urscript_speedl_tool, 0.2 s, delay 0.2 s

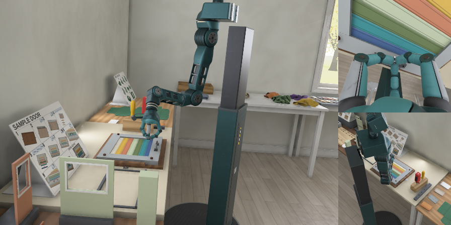R -69 503 1434, -1 100 0, 12 0 99, 5, tips 0 -11 135, 9 5 136, -9 5 135. Base. Camera 1379, 2 24 97, 100 -7 0

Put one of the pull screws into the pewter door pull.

speedl(in_tool([-0.035, -0.048, 0.052, -0.02, -0.01, -0.06]), a=5)
rq_move(255)
set_thumb([0.000, 0.000, 0.000])
set_index([0.000, 0.000, 0.000])
set_middle([-0.004, -0.006, 0.001])
set_base([0.000, 0.000, 0.00])
